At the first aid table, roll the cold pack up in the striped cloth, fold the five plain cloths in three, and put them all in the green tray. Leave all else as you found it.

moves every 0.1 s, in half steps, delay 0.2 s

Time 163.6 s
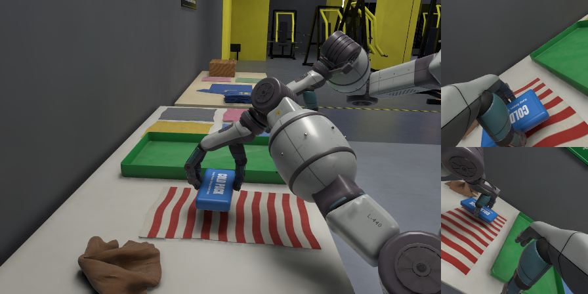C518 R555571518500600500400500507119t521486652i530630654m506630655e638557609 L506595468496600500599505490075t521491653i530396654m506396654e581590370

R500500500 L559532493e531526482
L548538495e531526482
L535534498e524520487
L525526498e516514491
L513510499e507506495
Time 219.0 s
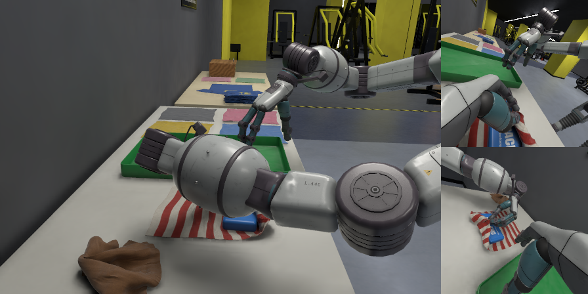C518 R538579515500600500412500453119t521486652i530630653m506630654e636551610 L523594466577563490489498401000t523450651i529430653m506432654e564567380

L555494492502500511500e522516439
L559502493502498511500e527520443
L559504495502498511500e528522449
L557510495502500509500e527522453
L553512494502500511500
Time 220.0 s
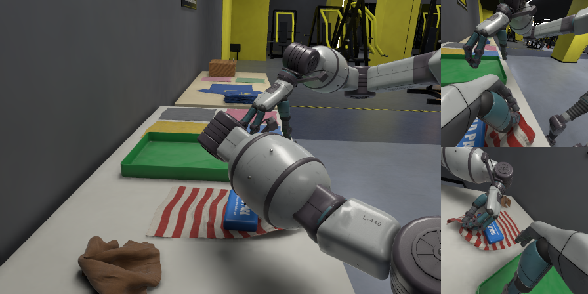C518 R538579515500600500412500453119t521486652i530630653m506630654e636551610 L548598463558581493490498401000t523450651i529430653m506432654e576576354

L523520497503500523500
L517516498503500521500
L515514499503500521500
L513512499501500521500
L513510499501500523500
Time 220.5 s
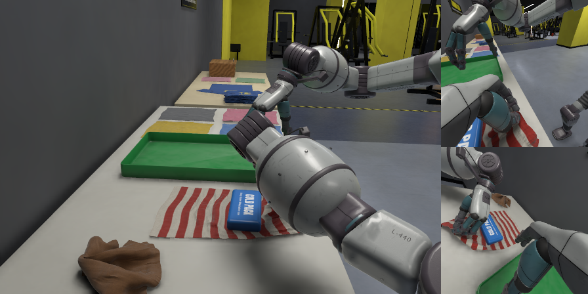C518 R537579515500600500412500453119t521486652i530630653m506630654e636551610 L553603463540591495490499401000t523450651i529430653m506432654e581578347

L513510499503500523500e516496473
L511510498503500523500e516496473
L509508498503500521500e516498477
L509508498503500521500
L506506499504500519500
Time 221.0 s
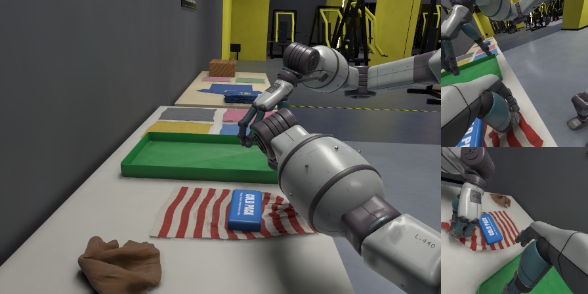C518 R538579515500600500412500453119t521486652i530630653m506630654e636551610 L554606463523597497490499401000t523450651i529430653m506432654e585577341

L506504501502500517500
L504502499501500515500
L504500499502500511500
hold
L500500500
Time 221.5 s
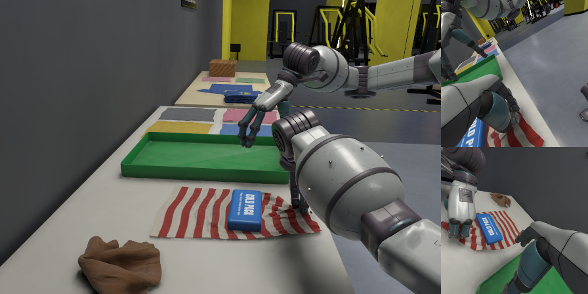C518 R538579515500600500412500453119t521486652i530630653m506630654e636551610 L555607462508600499490500400000t523450651i529430653m506432654e588578337

hold
hold
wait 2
R504502499500498500500t500506502i500496501m500499500 L500494500
R511504496500496500500t500510502i500492501m500495500 L498490500500500502500
R519506496500494500500t500513501i500490501m500492500 L496482499501500504500
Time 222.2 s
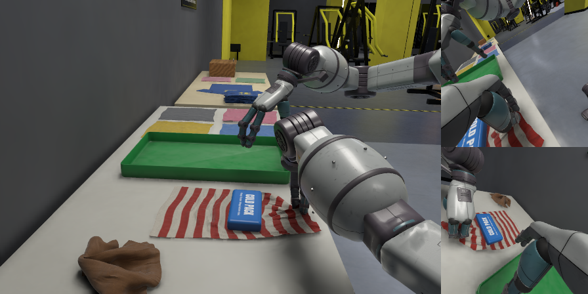C518 R538579515500600500412500452119t521487652i530629654m506630654e636551610 L555607462508600499490500400000t523450651i529430653m506432654e588578337

R526508494502492500500t500512500i500490500m500490500 L494478499501498506500
R531512491502490500500t500509499i500490500m500489500 L490472498500498508500
R533516489500490500500t500509500i500490500m500489500 L488472499500500510500
R535518492498488500500t500510500i500490500m500489500 L486474499
R535518492500488500500t500511500i500489500m500489500 L486476499501500504500
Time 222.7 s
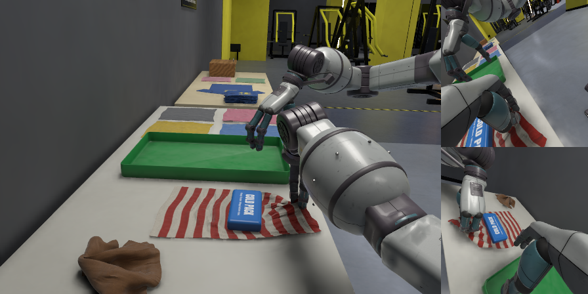C518 R543581514500600501415500447091t521504653i529613655m506617654e640550612 L553602462503600499491500400000t523450651i529430653m506432654e587575336

R533518489500488500500t500511500i500489500m500489500 L486476499
R532520487500486500500t500510500i500489500m500489500 L486478499
R529518490500488498500t500508500i500495500m500489500 L485484501
R525518491498490498500t500501500i500495500m500495500 L485488501
R518514492498492500500t500502500m500495500 L490490500
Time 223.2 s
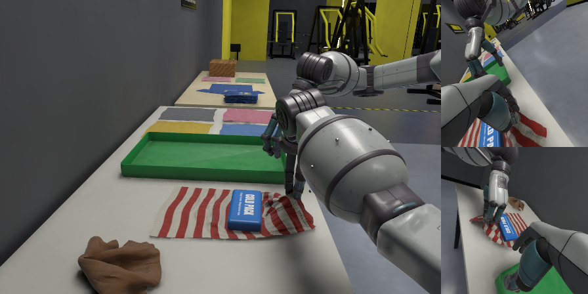C518 R553586511499600501422500437056t521521653i529596655m506598654e645550614 L549595462500600500491500400000t523450651i529430653m506432654e584573337

R513510495500494500500m500499500 L492492500
R507504497t501510499i500493499m500496500
Rt500501500i501500500m500499500
hold
hold
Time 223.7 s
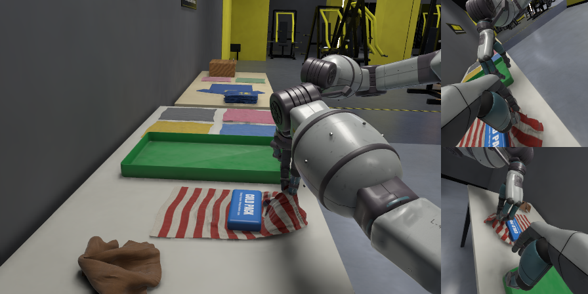C518 R556589509500600501425500434045t522526653i529590654m506593654e646550614 L547594462500600500491500400000t523450651i529430653m506432654e583572338

hold
L497502497
L493506494
L490510491
L486512491
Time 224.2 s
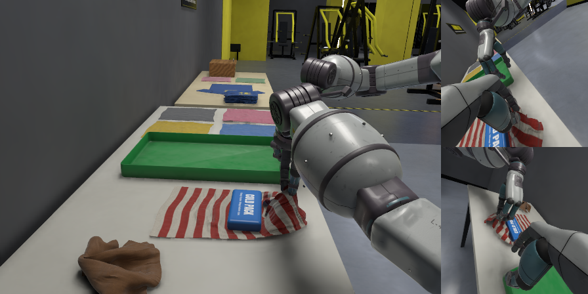C518 R556588510500600501425500434050t521523653i530593655m506593654e646550614 L546594462500600500491500400000t523450651i529430653m506432654e584572338

L482516488
L480522487
L483524486
L485524486
L487526487
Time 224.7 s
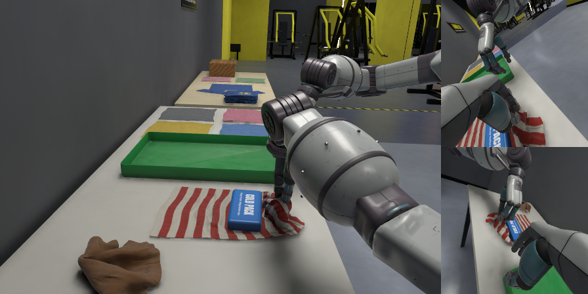C518 R556588510500600501425500434050t521523653i530593655m506593654e646550614 L542599459500600500491500400000t523450651i529430653m506432654e585573336

L488526489
L492526492
L495524495
L499520496
L500514498
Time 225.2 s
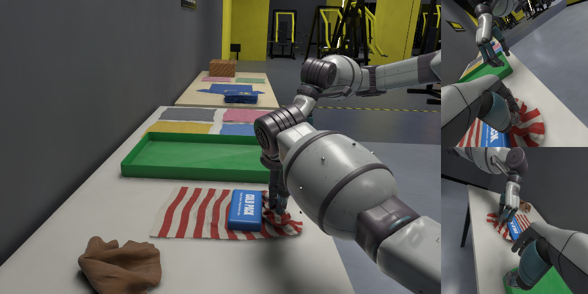C518 R556588510500600501425500434050t521523653i530593655m506593654e646550614 L540606456500600500491500400000t523450651i529430653m506432654e587575335

hold
L500502500
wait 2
Lt501481492i500513495m500507496
Lt500495498i500503499m500498499
Lt499511501i500491501m500488500
Lt498517502i500487501m500486500
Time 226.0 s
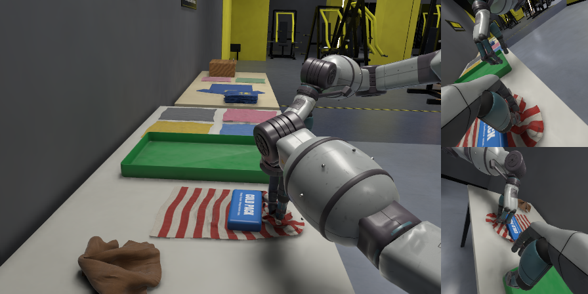C518 R556588510500600501425500434050t521523653i530593655m506593654e646550614 L540607456500600500491500400000t523450651i530429653m505432654e588576335

Lt498519502i500487501m500487500
Lt499510501i500494501m500494500
hold
hold
hold
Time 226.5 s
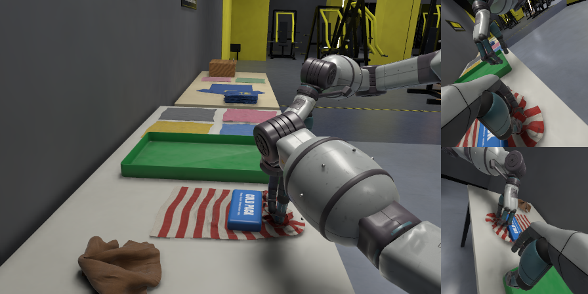C518 R556588509500600501425500434050t521523653i530593655m506593654e646550614 L540607456500600500491500400031t521468653i530416655m506416654e588576335

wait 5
L500496500
L500488500
L500478500
L500472500e491484496
L500476500
L500488500
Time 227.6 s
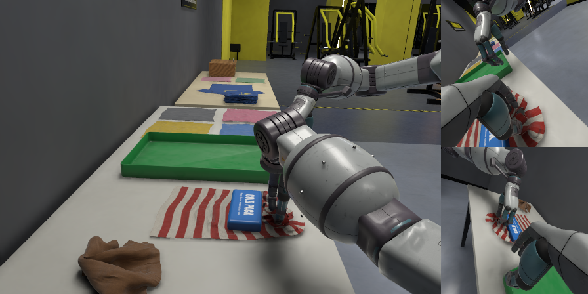C518 R556588510500600501425500434050t521523653i530593655m506593654e646550614 L540604456500600500491500400031t521468653i530416655m506416654e587574335

hold
L500500500
hold
R499500496t500503500i500496500m500497500 L500498498t500496500i500504500m500503500
R496502489498500502500t500507500i500493500m500493500 L501496496500498500500t500495500i500506500m500504500
R492504480497498503500t500510500i500490500m500490500 L502494492t500495500i500506500m500504500
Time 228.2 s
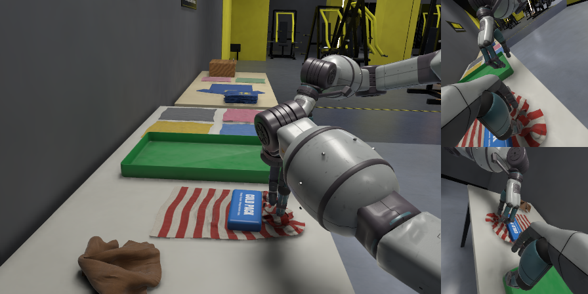C518 R555588509500600501425500434049t521524653i530592655m506592654e646550614 L540602456500600500491500400030t521467653i530417655m506417654e586573335

R488506471495498505500t500511500i500489500m500489500 L503492486500496500500t500496500m500504500
R486508462495498505500t500511500i500494500m500490500 L506488481502494500500t500499499i500502499m500500501
R486510456494498507500t500503500i500494500m500495500 L507486477502492500500t501490497i500508497m500503499
R485512449492498506500t500503500m500497500e474528480 L508488473500490500500t500499500i500501500m500502500
R485512449492498506500t500502499i500497499 L511490470500490500500t500497500i500502500
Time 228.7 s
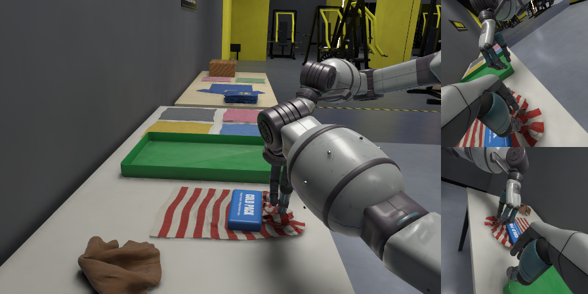C518 R552590501496600496426494433021t521538653i530579655m506578654e641556611 L541599452500600500495500400016t522460652i530425654m506421654e589572330

R486514452492498508500t501509498i499494498m500496499 L511492468500492500500t501490497i500506498m500504498
R489514450492498508500t500502500i500499500m500499500 L512492464500492500500t500503501i500498501m500501500
R489514450492496506500t500503499i500497499m500499499 L513492462500492500500t500501500i500499500
R489514450494496507500t499497501i500502501m500501500 L513494460500490500500t500497500i500502500m500501500
R491518451494498507500 L514496456500490498500t500503502i500497501m500499501
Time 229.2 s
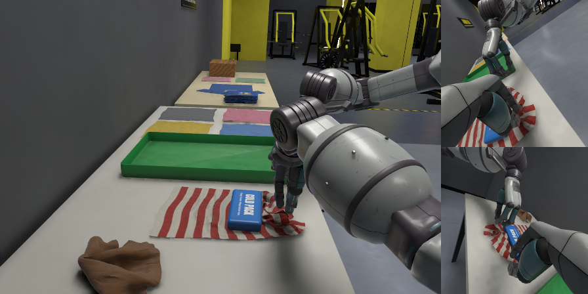C518 R549593489490599490428486432013t522542652i530574654m506575654e635564605 L543597444499600500503500400009t522455651i530428654m506425653e595569322

R491518451494498507500m500501501 L515496452500490498500
R492518453494498507500 L517496453500490500500t499506501
R493516459494498507500 L517498455500492500500
R495514466495498505500 L515500462500494500500t500501500
R496510474495498503500 L509498471500494500500
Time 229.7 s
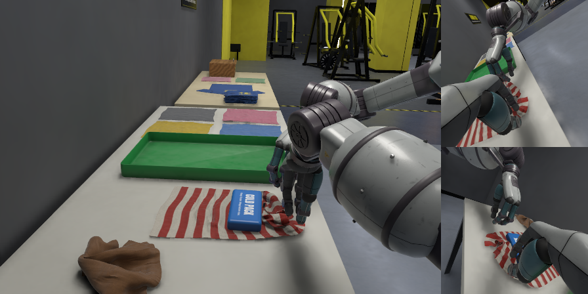C518 R546598477485598485431479431016t521540653i530576655m506577655e631573598 L547596433500600500512500401015t522460653i530424655m506424655e605565311

R497508485 L506500483
hold
L500500498
hold
hold
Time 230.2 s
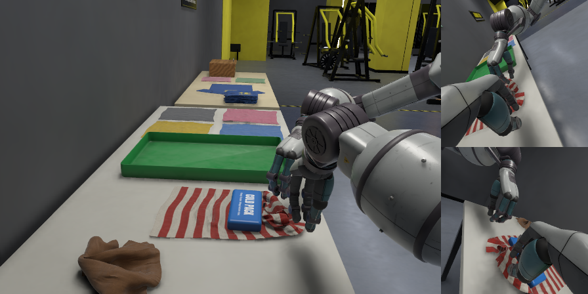C518 R545600472484597483432476431016t521540653i530576655m506577655e630576595 L549596427500600501515501401016t521460653i530424655m506424655e609563307

R497500493
R495500485
R491502475
R490504471500500502500
R489506469
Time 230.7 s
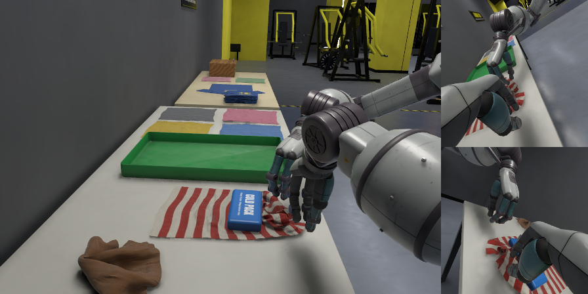C518 R544600469484597482432476431016t521540653i530576655m506577655e628578593 L549596427500600501515501401016t521460653i530424655m506424655e609563307

R490510471
R493512476
R496516483
R498520489
R499524494e501506496
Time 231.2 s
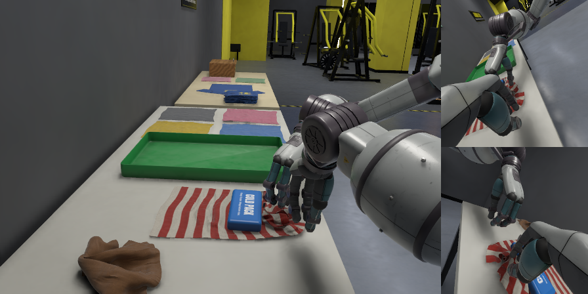C518 R542603462483597482432475431016t521540653i530576655m506577655e624583587 L549596427500600501515501401016t521460653i530424655m506424655e608563307

R501524496
R500518498
hold
hold
R500500500502500500500
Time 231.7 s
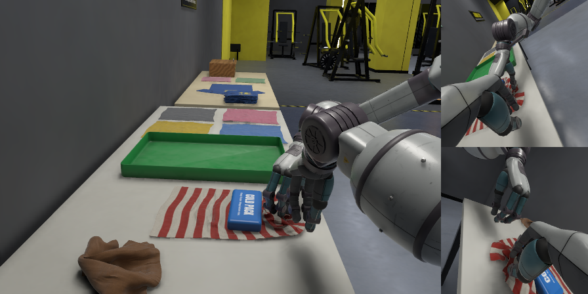C518 R542607461483597482432475431016t521540653i530576655m506577655e625584587 L549596427500600501515501401016t521460653i530424655m506424655e608563307

hold
hold
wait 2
R500502500
hold
R498504500
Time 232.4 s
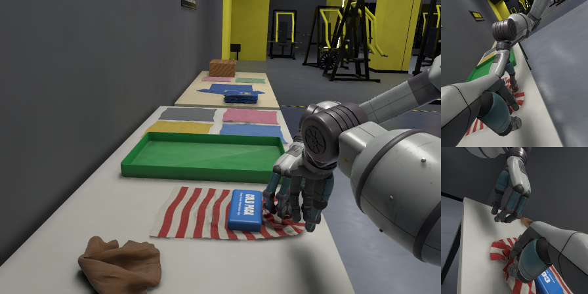C518 R542608461483597483432476431016t521540653i530576655m506577655e624584586 L549596427500600501515501401016t521460653i530424655m506424655e608563307

hold
hold
hold
R503500503
R509502506
R514502511
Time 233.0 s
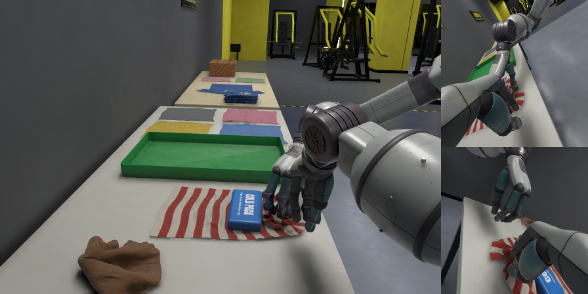C518 R542608461483597483432476431016t521540653i530576655m506577655e625584586 L549596427500600501515501401016t521460653i530424655m506424655e608563307

R519502515
R522502519
R524504520
R522504521
R520506521
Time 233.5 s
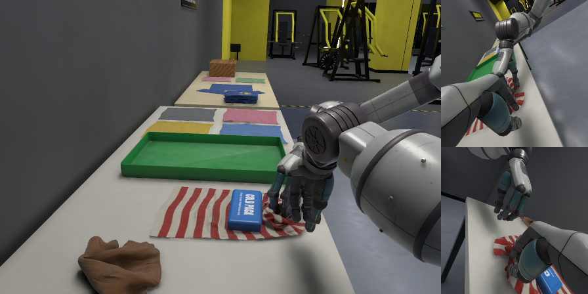C518 R546608465482597483432476431015t521541653i530576655m506577655e630583591 L549596427500600501515501401016t521460653i530424655m506424655e609563307

R519508523t500498501
R519508523
R519508525t500495501
R519508525t500493501
R518510527t500492502
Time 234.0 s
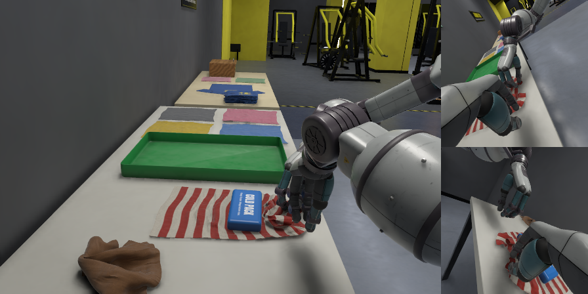C518 R551609470482597483432476431011t521544652i530576655m506577655e636580596 L549596427500600501515501401016t521460653i530424655m506424655e609563307

R516510528t500491502
R514510530t500490503
R512510529t499488503
R512510529t499487503
R512512529t499486503
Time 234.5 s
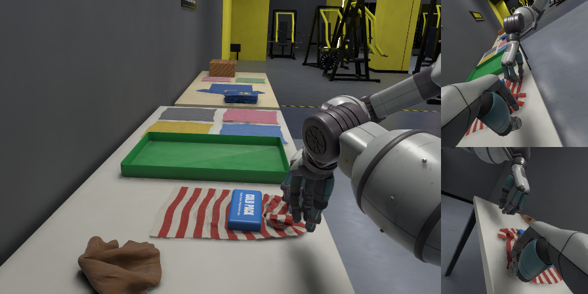C518 R556609477482597483432475431011t522545652i530576655m506577655e643575602 L549596427500600501515501401016t521460653i530424655m506424655e609563307

R509512531t499485503
R507512532
R505512532t498484503
R504512526t497484503
R502512517t497483502
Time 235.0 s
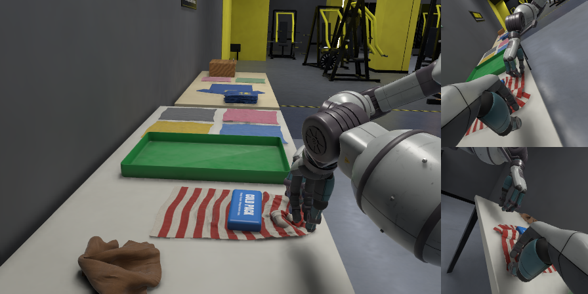C518 R558609485482597483432475431013t523543653i530576655m506577655e649568608 L549596427500600501515501401016t521460653i530424655m506424655e609563307

hold
R499514506t497484502
hold
hold
R499512504 L501502506500498500500
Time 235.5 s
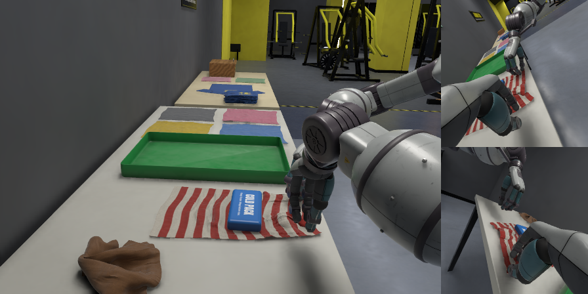C518 R559608487483597483432476431017t522539653i530576655m506577655e650566609 L549596427500600501515501401016t521460653i530424655m506424655e609563307

L501502513502496500500
R499510504 L504502519506492501500
Rt498488502 L507500524508490502500
R500510502 L508502527507486504500e507504497
Rt498490502 L510502529509486504500
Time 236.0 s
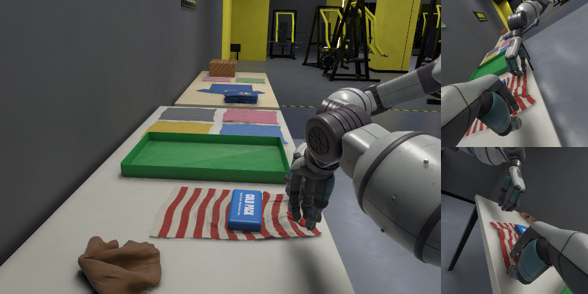C518 R559608487483597483432476431019t521537653i530576655m506577655e650566609 L550596430499600504520504402016t521460653i530424655m506424655e609565308

Rt499490502 L510506529509486504500
Rt499491502 L510506529512486503500
Rt499492502 L508508528512484503500
Rt500492502 L508508527510484502500
Rt500493502 L509510525509484504500
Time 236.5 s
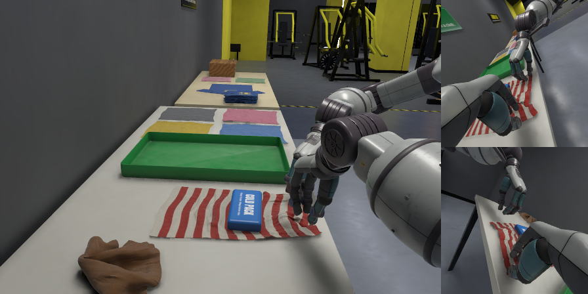C518 R559608487483597483432476431019t520537654i530576655m506577655e650566609 L553597439495599513534514407016t521460653i530424655m506424655e612568308

R498512502t500493501 L507510522511484505500
L507512522511484505500
Rt500493501 L508512520509486504500
Rt500494501 L508518520507490504500
L504524517
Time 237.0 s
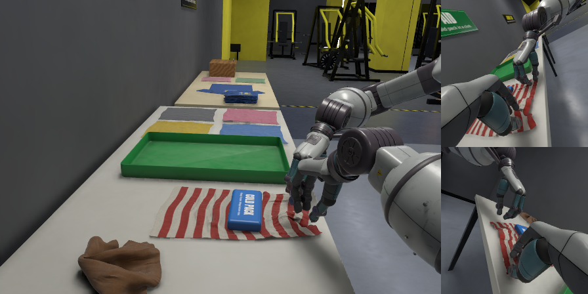C518 R559608487483597483432476431018t521538654i530576655m506577655e650566609 L555600445489597520545523414016t521460653i530424655m506424655e616574309

Rt500495501 L504532517502498500500
L503536513
Rt501495500 L502532509
Rt501496500 L499522506
L499512504
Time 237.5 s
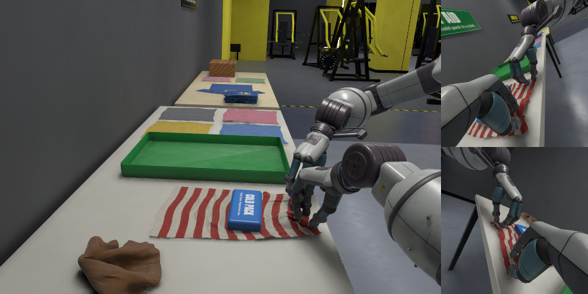C518 R559608487483597483432476431018t521538654i530576655m506577655e650566609 L556607448489597521546524415016t521460653i530424655m506424655e619580311

hold
Rt501497501
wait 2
Rt501498501
L500504500
hold
L498504502
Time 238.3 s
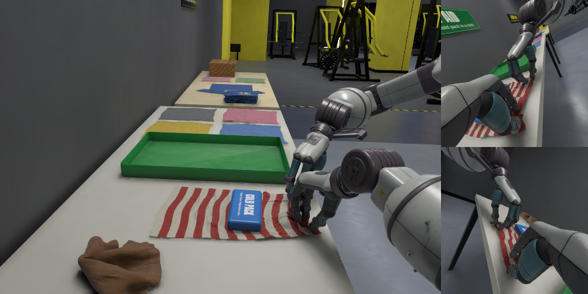C518 R559608487483597483432476431017t521539653i530576655m506577655e650566609 L556609449489597521546524415016t521460653i530424655m506424655e619581312

Rt500498501
L498504502
hold
L500502500
hold
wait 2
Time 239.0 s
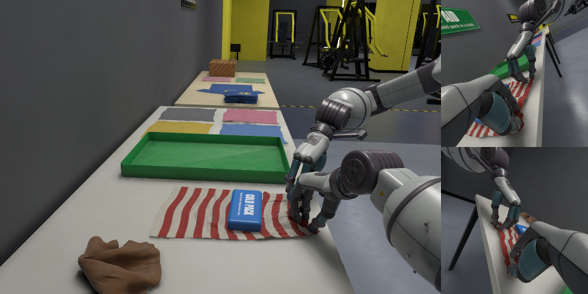C518 R559608487483597483432476431016t521540653i530576655m506577655e650566609 L556609449488597521546524415016t521460653i530424655m506424655e619581312

L499502494
Rt501497500 L499504485
L499504477
L498504471t500502500
L499506467
L497506467
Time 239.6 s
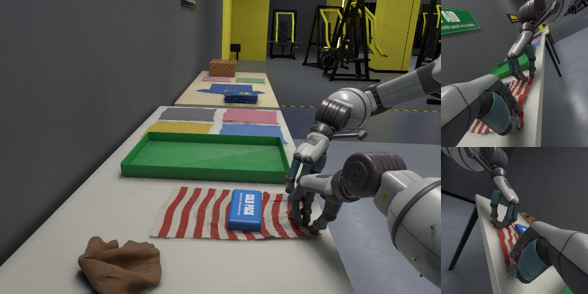C518 R559608487483597483432476431016t521540653i530576655m506577655e650566609 L556609445488597521546524415014t522458653i530424655m506424655e622578308

Rt501497501 L498508465t499504501
L497508467t499505501
L498508471t499506501
L497508479t499507502
Lt498508502
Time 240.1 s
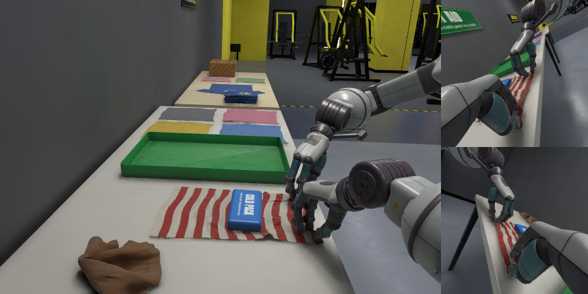C518 R559608487483597483432476431016t521540653i530576655m506577655e650566609 L556610437488597521546524415012t522456652i530424655m506424655e626572302

Lt498509502
Rt501496502 Lt498510502
L498508498t498510502
R498506500t501494502i500503500m500502500 Lt498512502i500498500m500498500
R498500500t501489501i500506500m500505500 L498500498498498500500t498517502i500495500m500495500
R498490502500504498500t501484501i500509500m500509500 L496488499498496498500t499522502i500492500m500492500
R497476503500506498500t500480500i500510500m500510500 L494476501498492498500t499525501i500490500m500490500
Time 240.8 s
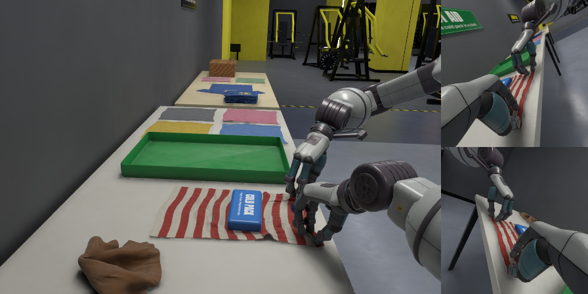C518 R559608487483597483432476431020t522538654i530578655m506578655e650566609 L556609435488597521547524415019t521461653i530422655m506422655e627571301

R497464505501508496500t499482499i500511500m500511500 L493468503497488497500t500522499i500489500m500489500
R496460509503510497500t499492499i500511500m500511500 L490466506497482497500t501507499i500489500m500489500
R493462513503512497500t499496499i500511500m500511500 L485466511497478497500i500489500m500489500
R490466518503512495500t500496500i500511500m500511500 L480468514497476495500t501500500i500489500m500489500
R487468522503510495500t500494500i500509500m500509500 L478470517495474495500t501504500i500489500m500489500
